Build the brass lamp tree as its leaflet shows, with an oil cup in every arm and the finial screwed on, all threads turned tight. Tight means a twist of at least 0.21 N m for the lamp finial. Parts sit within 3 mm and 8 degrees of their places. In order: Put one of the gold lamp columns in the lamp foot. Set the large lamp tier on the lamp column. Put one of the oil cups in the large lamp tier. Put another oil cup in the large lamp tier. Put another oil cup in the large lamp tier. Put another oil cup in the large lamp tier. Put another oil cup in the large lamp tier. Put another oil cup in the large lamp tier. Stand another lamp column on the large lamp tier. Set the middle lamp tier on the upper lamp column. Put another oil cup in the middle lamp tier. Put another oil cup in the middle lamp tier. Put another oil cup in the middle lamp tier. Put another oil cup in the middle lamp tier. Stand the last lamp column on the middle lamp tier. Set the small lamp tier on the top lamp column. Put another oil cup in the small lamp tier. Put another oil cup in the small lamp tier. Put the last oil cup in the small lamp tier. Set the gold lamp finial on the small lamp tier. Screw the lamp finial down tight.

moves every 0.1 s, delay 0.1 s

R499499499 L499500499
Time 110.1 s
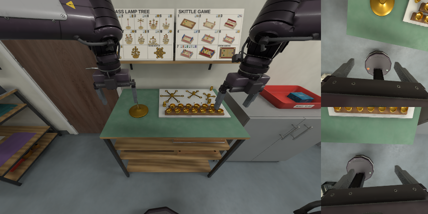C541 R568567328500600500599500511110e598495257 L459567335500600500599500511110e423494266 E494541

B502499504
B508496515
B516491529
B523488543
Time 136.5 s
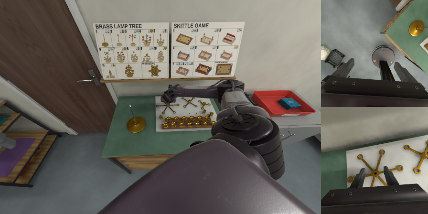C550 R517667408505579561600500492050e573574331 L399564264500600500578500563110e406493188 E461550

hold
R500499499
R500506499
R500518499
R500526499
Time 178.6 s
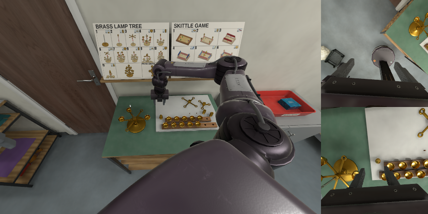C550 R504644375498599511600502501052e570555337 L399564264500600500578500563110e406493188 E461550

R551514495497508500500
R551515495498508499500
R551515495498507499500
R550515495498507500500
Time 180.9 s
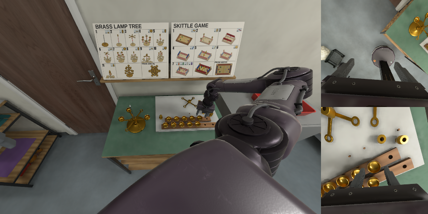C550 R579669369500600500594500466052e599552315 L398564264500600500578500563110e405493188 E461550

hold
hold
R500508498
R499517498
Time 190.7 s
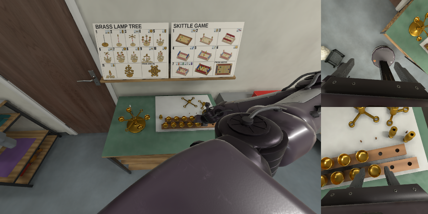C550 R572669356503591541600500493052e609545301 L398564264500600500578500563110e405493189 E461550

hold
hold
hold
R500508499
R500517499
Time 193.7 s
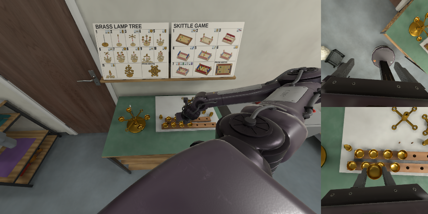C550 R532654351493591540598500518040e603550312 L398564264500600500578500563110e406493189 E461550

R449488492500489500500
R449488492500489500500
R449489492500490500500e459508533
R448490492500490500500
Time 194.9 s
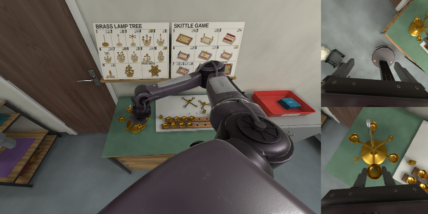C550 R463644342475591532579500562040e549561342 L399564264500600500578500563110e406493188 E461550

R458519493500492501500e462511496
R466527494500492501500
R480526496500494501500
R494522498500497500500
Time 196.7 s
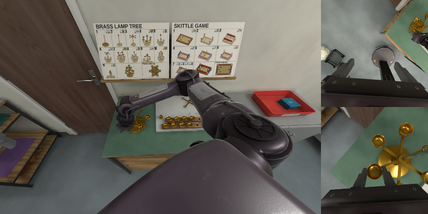C550 R442660339471592528569500573040e530569340 L399564264500600500578500563110e406493188 E461550

R501512499
R501506500
hold
hold
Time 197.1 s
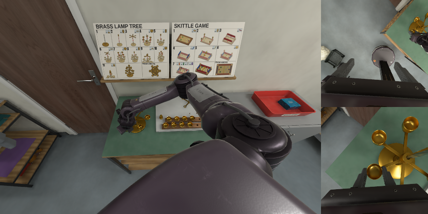C550 R442665339471591528569500573040e530571339 L399564264500600500578500563110e406493188 E461550

hold
R501499499501499500512
hold
R501499499500500500500
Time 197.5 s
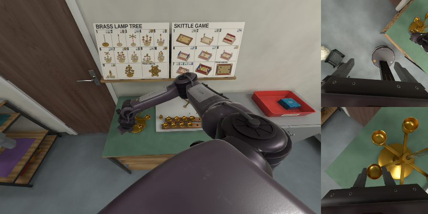C550 R442665339470591528568499573040e530571339 L399564264500600500578500563110e406493188 E461550

hold
hold
hold
R501498500
R501487500e500493502
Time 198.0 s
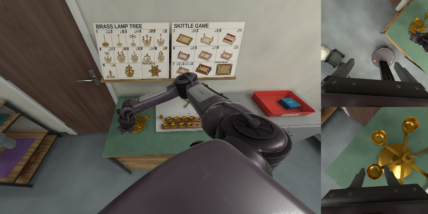C550 R442665339471591528568500573052e530571339 L399564264500600500578500563110e406493188 E461550

R504476500500501501500e504487504
R520474504500504501500
R539478509500507500500
R550486513500509500500
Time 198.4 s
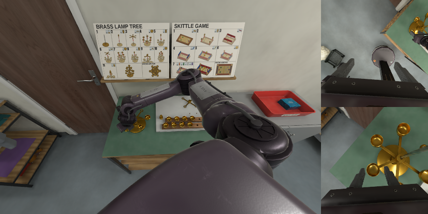C550 R446658340471591529570500571052e534567341 L399564264500600500578500563110e407493188 E461550

R554494513500510500500
R555500513500511499500e543493498
R554502513500511499500e542492495
R553503513500512500500e543493491
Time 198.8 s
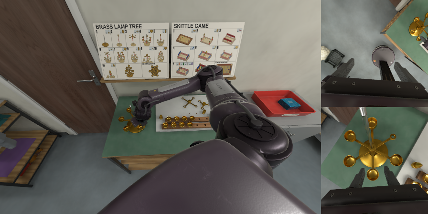C550 R468654346476591533580500560052e554564341 L399564264500600500578500563110e406493188 E461550

R554505513500512500500e543494487
R554506513500512500500e541493485
R555507512500513500500
R554506513500513500500
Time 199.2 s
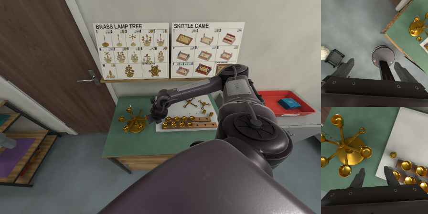C550 R492656352482591537590500544052e574560335 L399564264500600500578500563110e406493188 E461550

R554507513500513500500
R553508512500513500500
R554508512500512500500
R554508512500512500500
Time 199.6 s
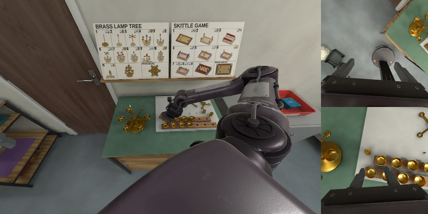C550 R519660359490591539597500523052e593555323 L398564264500600500578500563110e406493188 E461550

R553509512500512500500
R553510512501511500500
R552510512501511500500
R551510511500510500500
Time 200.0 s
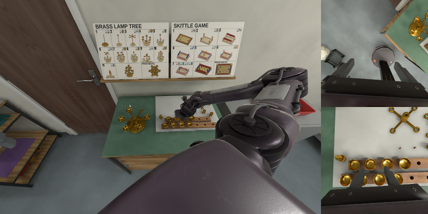C550 R540664364497591541600500507052e599552316 L398564264500600500578500563110e406493188 E461550

R548509510500509500500
R538508508500507500500
R526506505500504499500
R513502502
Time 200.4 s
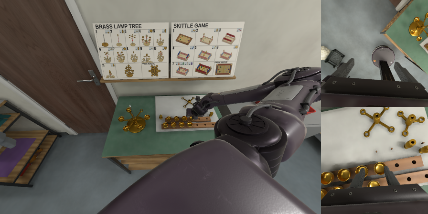C550 R560668369502591541600501494052e603549311 L398564264500600500578500563110e405493189 E461550

R504500500
hold
hold
hold
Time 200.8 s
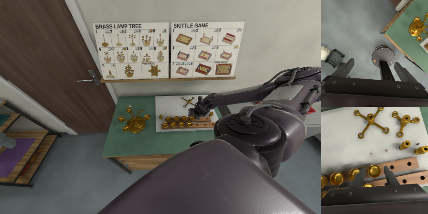C550 R564669370503591541600500492052e603549311 L398564264500600500578500563110e406493188 E461550

hold
R499499498
R498499498
hold
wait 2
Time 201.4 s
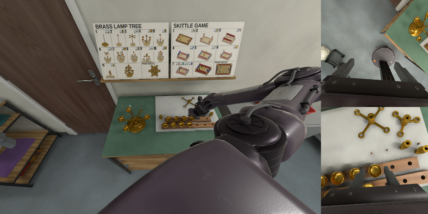C550 R563669370503591541600500493052e603549311 L398564264500600500578500563110e406493188 E461550

R500507498
R500516498
R500519498
R500516499
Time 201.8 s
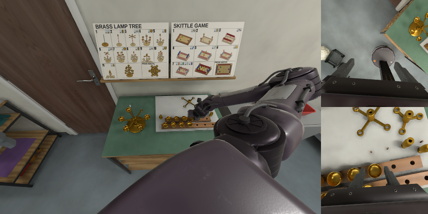C550 R563674370503591541600500493052e602551313 L398564264500600500578500563110e405493189 E461550

R501508499
R500501498
hold
hold
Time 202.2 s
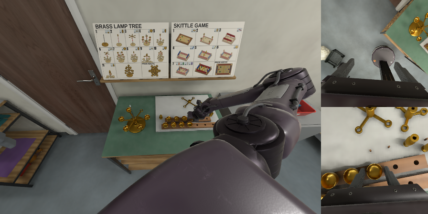C550 R563678369503591540600500493052e600553315 L398564264500600500578500563110e406493188 E461550

R500499499500500500460
R500499500500500500460
R500499500500500500460
hold
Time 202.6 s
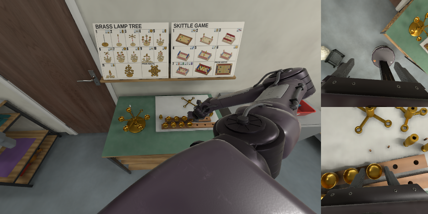C550 R563678369503591540600500493050e600553315 L398564264500600500578500563110e406493188 E461550

R499499498501500500460
R500499498501500500490
R500497498500500500490
R500486499500501500490
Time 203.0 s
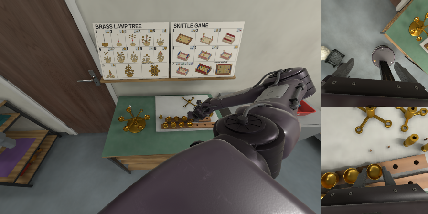C550 R563677369503591541600500493040e600552315 L398564264500600500578500563110e406493188 E461550

R496475500500500501500
R480473501500497500500
R462475503500495500500
R451481505500493500500
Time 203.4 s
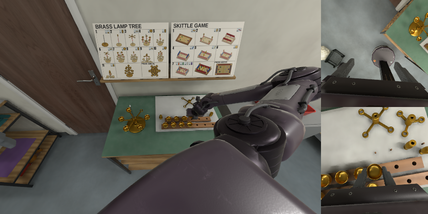C550 R557668370502591541600500495040e602550312 L398564264500600500578500563110e405493189 E461550

R446487506500492500500
R444490507500492500500
R445491506500491500500e473511527
R445491505500490500500
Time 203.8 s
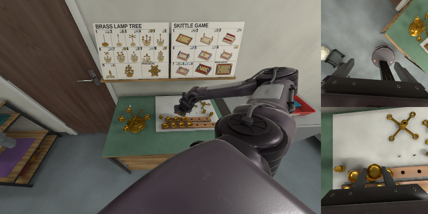C550 R534663373497591540600500507040e596554320 L398564264500600500578500563110e406493188 E461550

R444491506501490500500
R445494504500490500500
R444494505500490500500
R444494505500490500500
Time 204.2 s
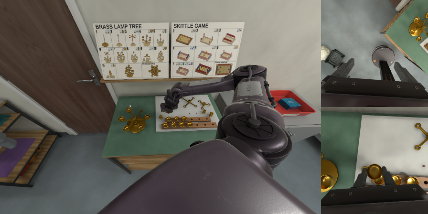C550 R509660376491591539597500523040e582559331 L398564264500600500578500563110e406493188 E461550

R445494505500491500500e456506519
R445495505500491500500e454503517
R445496505501491500500
R446498505501492500500
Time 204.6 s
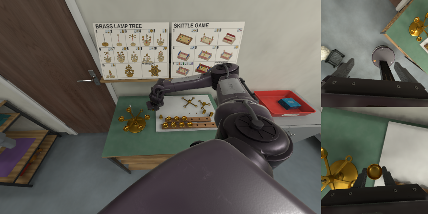C550 R481658379485591538593500538040e559562340 L399564264500600500578500563110e406493188 E461550

R450499505500493500500
R461500503500495501500
R473501502500496501500
R487501501
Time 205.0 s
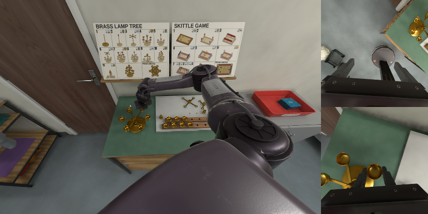C550 R465659381482591536589500545040e547564341 L399564264500600500578500563110e407493188 E461550

R497499499
hold
hold
hold
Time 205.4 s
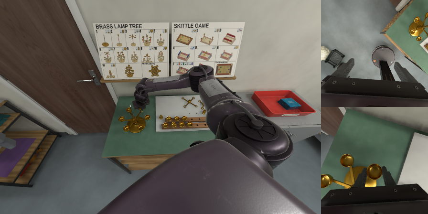C550 R462659381481591536589500546040e543565341 L399564264500600500578500563110e406493188 E461550

hold
R501500500
hold
hold
hold
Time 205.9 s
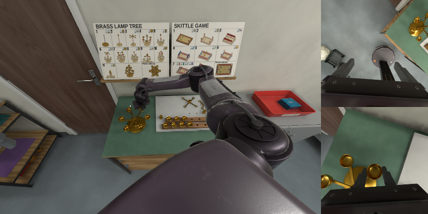C550 R462659381481591536589500546040e543565341 L399564264500600500578500563110e406493188 E461550

R501505499
R501511499
R501513499e493505499
R500511499501500500500e493504499
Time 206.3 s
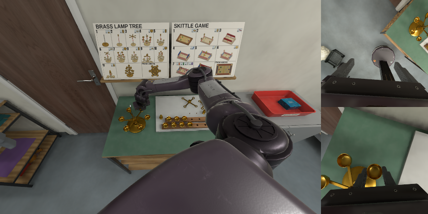C550 R463663381481592536589500546040e543566341 L399564264500600500578500563110e406493188 E461550

R501506499e494501500
Re496501500
hold
hold
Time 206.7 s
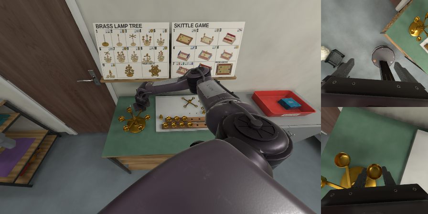C550 R463665381481591536589500546040e542566341 L399564264500600500578500563110e406493188 E461550

R500499499500500500510
R500499499500500500506
hold
hold
hold
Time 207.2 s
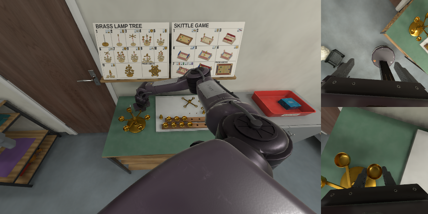C550 R463665381481591536589500546047e541567341 L399564264500600500578500563110e406493188 E461550

hold
R501497499
R501488499
R505479499
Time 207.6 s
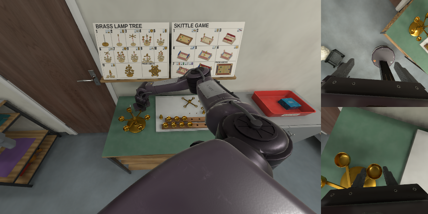C550 R463665381481591536589500546046e542566341 L399564264500600500578500563110e406493188 E461550

R522481499501502500500
R541489499501505500500
R551495499502506500500
R553498499502507501500e540492493
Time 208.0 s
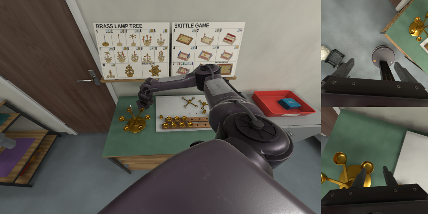C550 R472658381483591538590499543046e552563341 L399564264500600500578500563110e407493188 E461550

R553500499502507501500
R552501499503507500500
R552502499503508500500
R552501499503508500500
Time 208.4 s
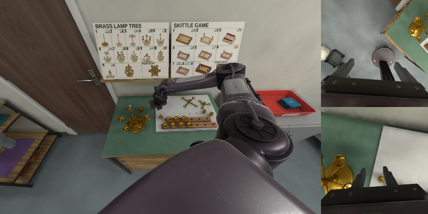C550 R495658381486589543594499533046e571560336 L399564264500600500578500563110e406493188 E461550

R553502498503508500500
R553502499503509500500
R553503499503509500500
R552503499503508500500
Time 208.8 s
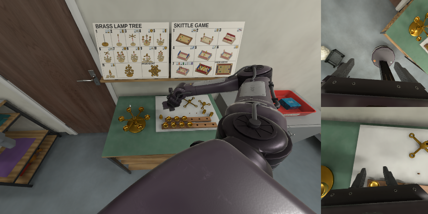C550 R518659381492587548598498520046e587557328 L399564264500600500578500563110e406493188 E461550

R552503498503508501500
R552503498503509501500
R553503499503509500500
R552503498503509500500
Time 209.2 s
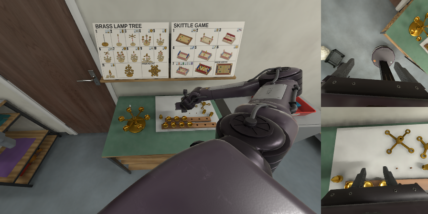C550 R545661381499585553600498505046e600552315 L398564264500600500578500563110e406493188 E461550

R552503498503508500500
R552503499503508500500
R553504498503508500500e511493484
R552504498503508501500e509496486
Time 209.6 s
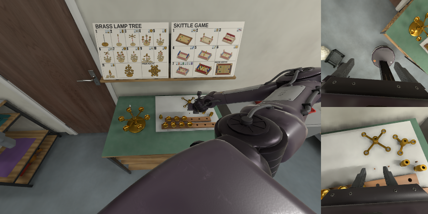C550 R565662381505583556600498494046e604548309 L398564264500600500578500563110e406493188 E461550

R552504498503508501500
R552505497503507500500
R550505498503506500500
R546505498502506500500
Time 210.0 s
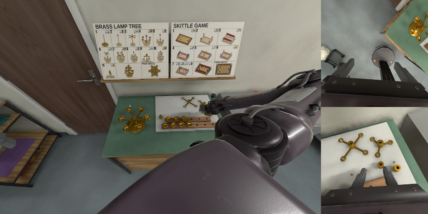C550 R588665381511580559598500482046e607546304 L398564264500600500578500563110e405493189 E461550

R536505498501505500500
R525504499501503500500
R512502499
R503499499
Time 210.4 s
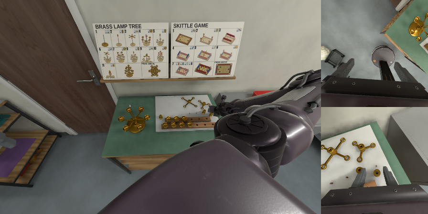C550 R605668381515579559597500475046e607546304 L398564264500600500578500563110e405493189 E461550

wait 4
R500499498
R499499498
hold
hold
hold
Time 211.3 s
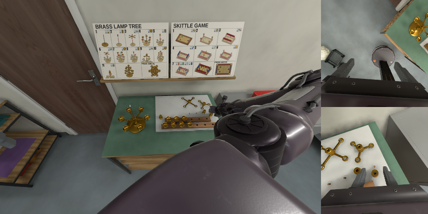C550 R606668381515579559597500475046e607546304 L398564264500600500578500563110e405493189 E461550

R500511499
R500524499
R499527500
R499524499
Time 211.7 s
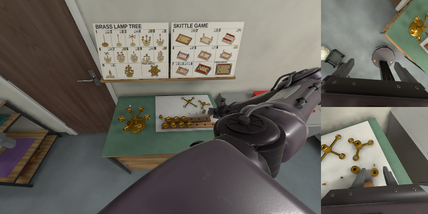C550 R605675381515579559597500475046e605549308 L398564264500600500578500563110e405493189 E461550

R499514498
hold
hold
hold
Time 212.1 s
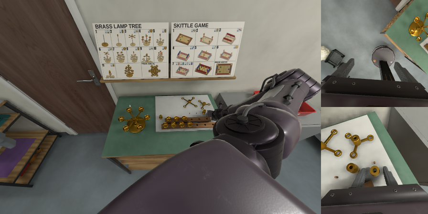C550 R605680380515579559597500475046e601553313 L398564264500600500578500563110e405493188 E461550

hold
hold
R500499500
R501499500
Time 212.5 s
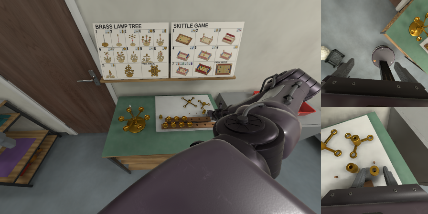C550 R605680381515579559597500475046e601553314 L398564264500600500578500563110e405493189 E461550

hold
hold
hold
hold
R500499499500500500460
